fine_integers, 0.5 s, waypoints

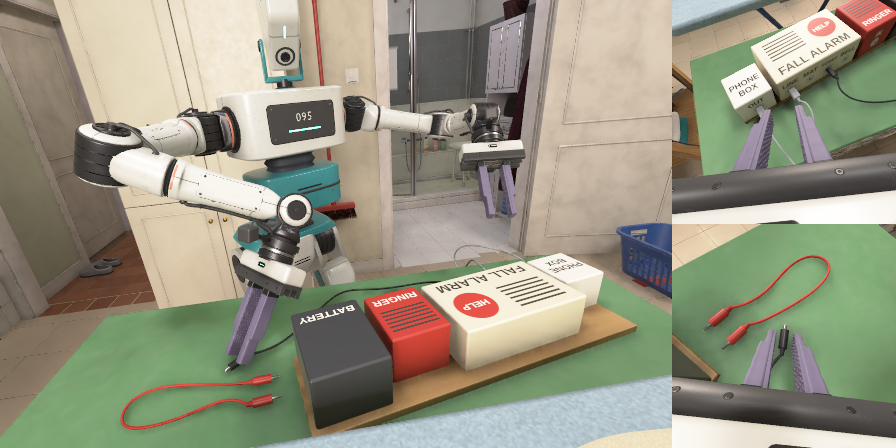R 443 -365 23, 11 -60 -80, -98 -19 1, 23. L 590 192 154, 50 -49 -72, -71 -71 0, 32. Base. Camera 909 -471 410, -76 54 -36, 61 79 -9
44343,-36516,2303,20411,-16726,6805,2304,58984,19198,15364,24672,-10261,10065,3198,0,0,0

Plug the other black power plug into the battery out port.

44460,-36749,1589,20406,-16733,6850,4,58984,19208,15353,24673,-10260,10065,3199,-4,1,1
